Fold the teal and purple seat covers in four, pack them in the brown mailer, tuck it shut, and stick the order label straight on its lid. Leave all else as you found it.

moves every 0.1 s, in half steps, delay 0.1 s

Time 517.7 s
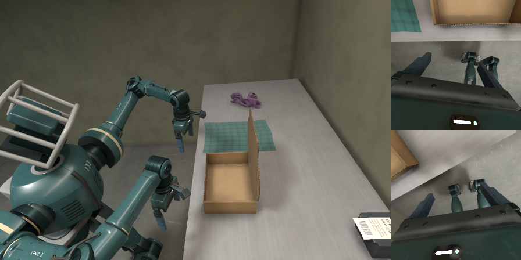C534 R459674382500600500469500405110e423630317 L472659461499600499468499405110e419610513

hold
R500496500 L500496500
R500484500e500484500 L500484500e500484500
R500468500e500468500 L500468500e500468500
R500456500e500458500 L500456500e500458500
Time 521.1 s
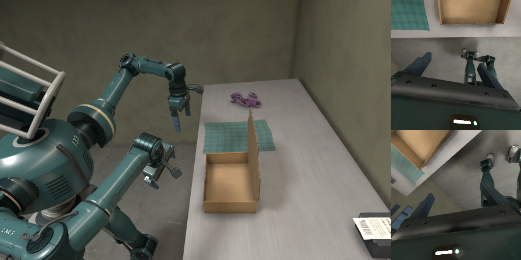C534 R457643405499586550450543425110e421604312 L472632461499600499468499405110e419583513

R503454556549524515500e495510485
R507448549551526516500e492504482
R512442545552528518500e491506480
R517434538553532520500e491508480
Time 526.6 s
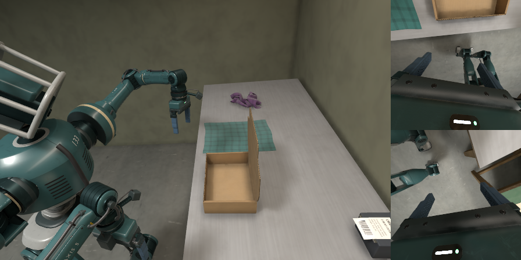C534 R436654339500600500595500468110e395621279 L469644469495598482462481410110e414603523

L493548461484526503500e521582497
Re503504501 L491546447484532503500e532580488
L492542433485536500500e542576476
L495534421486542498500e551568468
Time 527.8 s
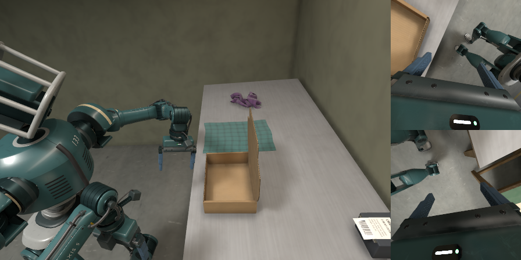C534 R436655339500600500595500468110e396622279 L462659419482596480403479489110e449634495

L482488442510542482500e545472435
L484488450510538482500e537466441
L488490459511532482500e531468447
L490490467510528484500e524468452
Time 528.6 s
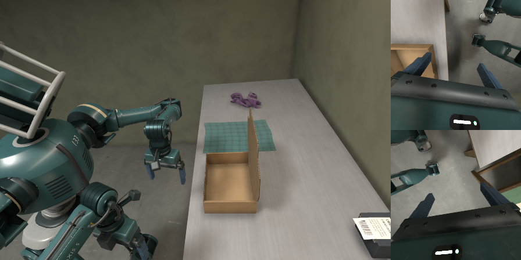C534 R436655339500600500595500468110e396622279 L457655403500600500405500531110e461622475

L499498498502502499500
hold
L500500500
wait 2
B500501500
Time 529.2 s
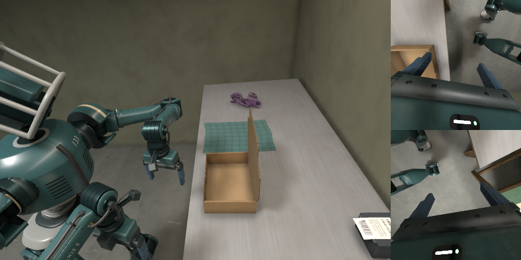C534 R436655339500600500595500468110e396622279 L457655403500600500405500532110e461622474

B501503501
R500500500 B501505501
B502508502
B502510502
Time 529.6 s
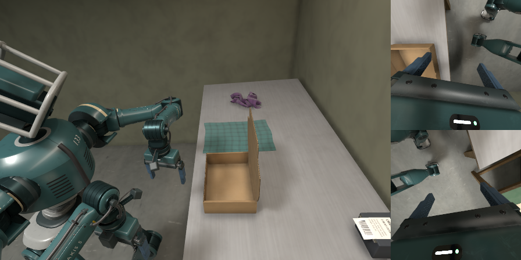C534 R437655341500600500595500468110e396622280 L458655405500600500405500531110e462622475

B503512502
B503514503
B504516504
B504518504
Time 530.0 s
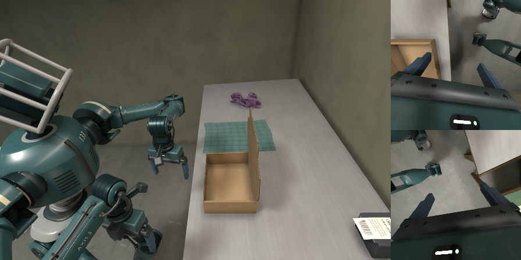C534 R440655346500600500595500469110e400622285 L461655410500600500405500531110e464622481

B504520504
B505522505
B506524505
B506526505
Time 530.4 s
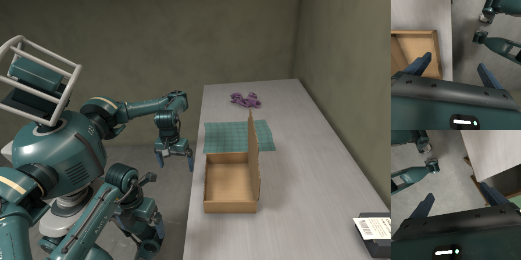C534 R446655355500600500595500470110e406622293 L466654420500600500404500529110e468622490

B506528506
B506529507
B507530507
B507532507
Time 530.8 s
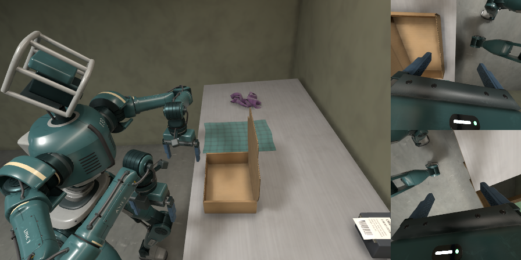C534 R454655370500600500596500472110e417622308 L472654435500600500404500527110e473622506

B507534507
B508535507
B508536508
B508536508
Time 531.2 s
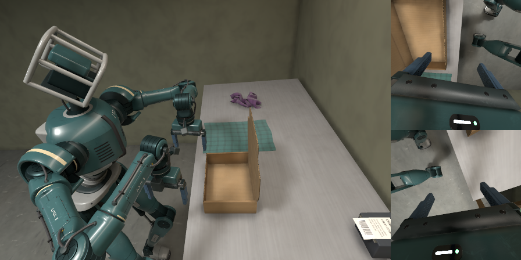C534 R461654383500600500597500474110e424622319 L479654448500600500403500525110e478622518

B508537508
B509538508
B509539508
B509540509
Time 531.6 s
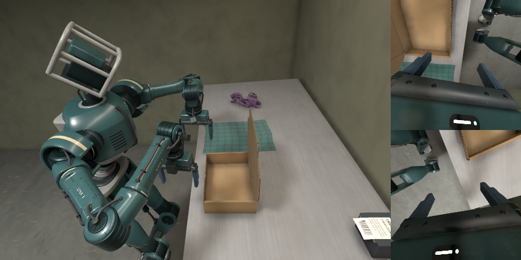C534 R471655400500600500597500477110e435622335 L486654466500600500403500523110e483622535

B509540509
B509540509
B508540508
B508540508
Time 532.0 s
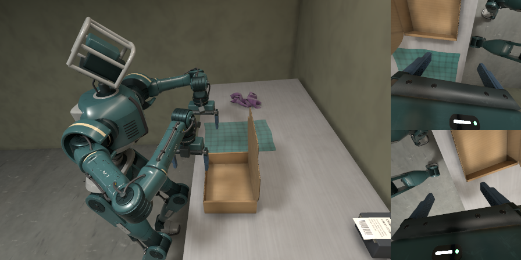C534 R480655419500600500598500479110e446622353 L494655485500600500402500520110e489622554

B509539509
B509539509
B509540508
B509539508
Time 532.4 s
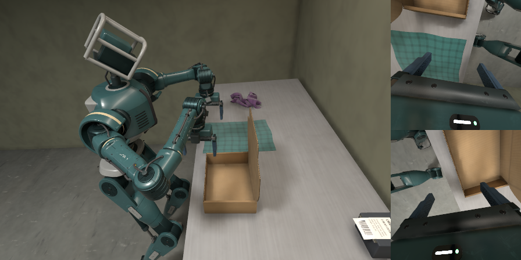C534 R489655440500600500598500482110e458622375 L501655506500600500402500517110e495622577

B508538509
B508538508
B508537508
B508536508
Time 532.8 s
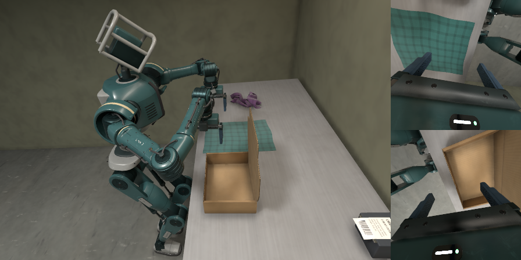C534 R496655456500600500599500484110e465622388 L506654523500600500401500515110e498622591

B508534508
B508533507
B507532507
B506530506
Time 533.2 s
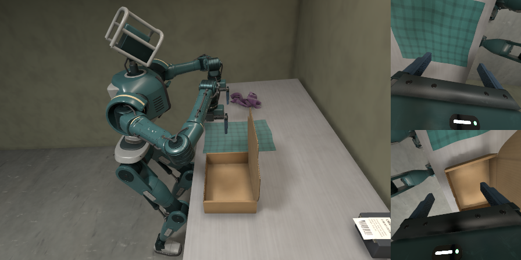C534 R504655474500600500599500487110e476622408 L512655541500600500401500513110e503622612

B506529506
B506527506
B506525506
B506524505
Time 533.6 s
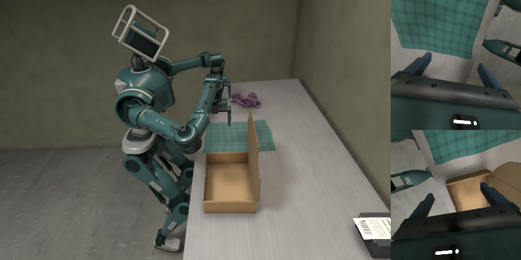C534 R508655486500600500599500488110e480622418 L515655553500600500401500511110e504622622

B505522504
B504520504
B504518504
B504515504
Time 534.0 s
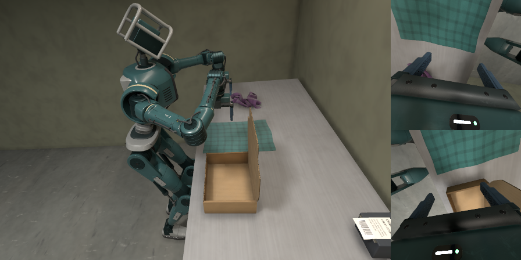C534 R511655496500600500599500490110e485622428 L518655564500600500400500510110e506622633

B503514503
B502512502
B502509502
B502507502
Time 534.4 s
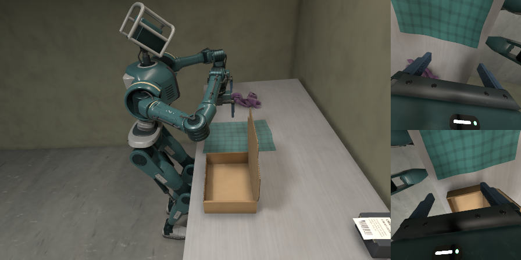C534 R514655503500600500600500491110e488622435 L520655570500600500400500509110e507622640

B502505501
hold
hold
hold
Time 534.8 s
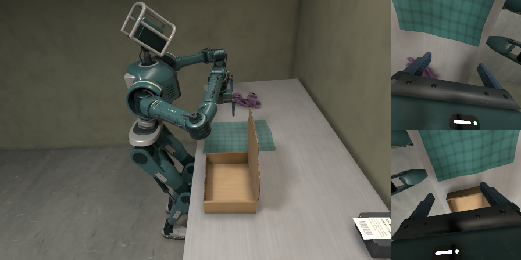C534 R515655505500600500600500491110e490622437 L521655572500600500400500509110e508622642

R512522497500500500460e495492494 L509522496500500500460e500498500
R525546493500498500460e491498489 L521546493500500500460e501500497
R535568486500498500460 L534568487500498500460e503514492
R544582485500498500460 L539582484500498500460
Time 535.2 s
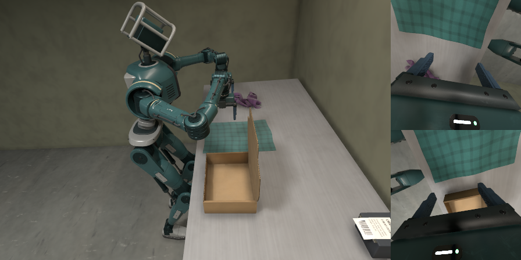C534 R518661503500600500600500492095e489621436 L524661571500600501400500508097e508622642

R549592482500498500460 L543592483500498500460
R552596483499498498465 L545596482499498498463
R548596485 L543596483
R544592485502498499500 L539592484
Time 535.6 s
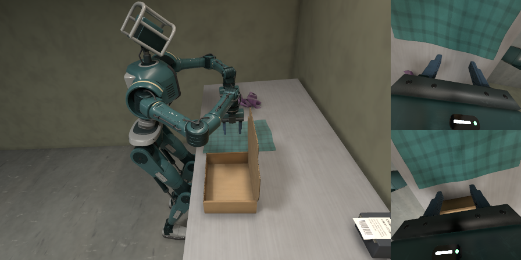C534 R529682500500600500600500493059e488630437 L533681567500600500400500506061e509630638

R528582489502498499500 L526582490
R513568494 L513570494
R504554500 L503556497
R503542501499500498500 L500542500
